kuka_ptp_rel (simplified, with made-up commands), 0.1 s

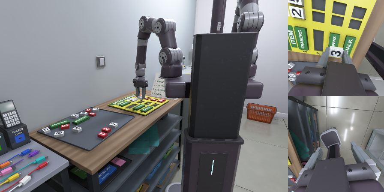R joints 10 -5 29 129 0 27 2, 293 -230 239, 0 0 -100, -21 -98 0, 94. L joints 40 17 48 103 -4 12 -67, 285 384 105, -1 1 -100, -51 -86 0, 42. Torso joints 826. Base. Camera -842 252 457, 95 9 -30, 9 -100 -2

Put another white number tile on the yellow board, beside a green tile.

L: PTP_REL {A1 -3.49, A2 3.20, A3 -0.68, A4 -3.33, A5 0.00, A6 0.82, A7 3.49}
L: GRIP(31.4)
